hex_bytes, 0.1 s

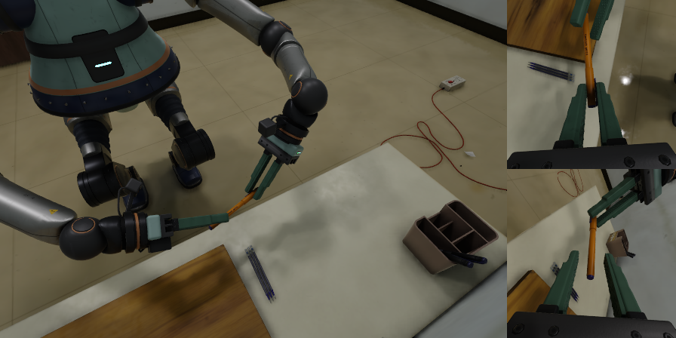R -80 484 269, 86 37 34, 48 -81 -33, 36. L -7 489 342, -47 79 -40, -72 -8 69, 14. Camera 627, -1 77 64, 100 2 0

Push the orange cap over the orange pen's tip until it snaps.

7E88047838008008008C0800800800800800800FE9
